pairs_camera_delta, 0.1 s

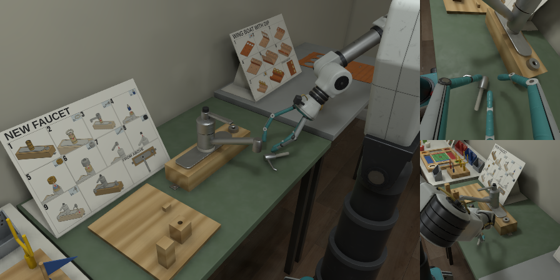R 207 16 1164, -63 72 30, -13 -48 87, 43, tips 0 -28 200, 24 14 200, -24 14 200. Base. Camera 718, 0 -83 -56

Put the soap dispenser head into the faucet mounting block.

position x=-2 y=-1 z=-3 rotation rx=-4.1 ry=+12.4 rz=-1.3 grip=+1 thumb thumb_x=+0 thumb_y=+0 thumb_z=+0 index index_x=+0 index_y=+0 index_z=+0 middle middle_x=+0 middle_y=+0 middle_z=+0 | base forward=+0 left=+0 turn_left=+0.0
